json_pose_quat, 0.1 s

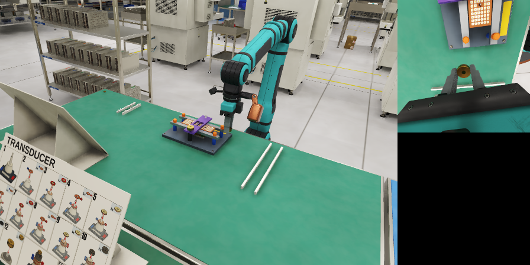R 469 -160 921, 1 1 -100, -97 24 -1, 29. Camera 1453 -149 1460, -86 -11 -50, -16 99 6
{"arm": {"position": [0.469, -0.160, 0.921], "rotation": [0.007, -0.617, 0.787, -0.001], "gripper": 0.029}}

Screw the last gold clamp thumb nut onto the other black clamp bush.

{"arm": {"position": [0.390, -0.211, 0.920], "rotation": [-0.002, -0.708, 0.706, -0.003], "gripper": 0.000}}
